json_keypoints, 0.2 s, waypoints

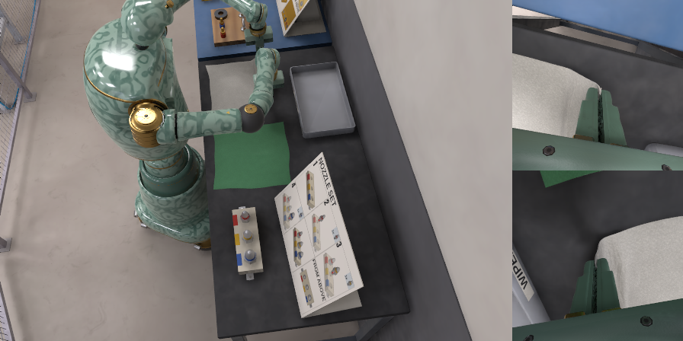R 475 48 51, 2 0 -100, -100 -3 -2, 2. L 468 288 51, 3 -1 -100, 100 2 3, 2. Base. Camera 352 -1054 1402, 2 50 -87, 99 -12 -4
{"right": {"points": [472.9, 47.9, 171.0, 486.1, 48.4, 51.2, 464.3, 47.8, 50.8]}, "left": {"points": [463.7, 290.2, 171.1, 478.8, 288.7, 51.6, 456.3, 288.2, 50.8]}, "base": [0.0, 0.0, 0.000]}

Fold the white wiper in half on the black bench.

{"right": {"points": [464.7, 48.4, 203.0, 479.3, 48.5, 83.5, 459.3, 48.0, 82.7]}, "left": {"points": [455.5, 290.4, 203.1, 472.0, 288.7, 83.8, 451.0, 288.3, 82.7]}}
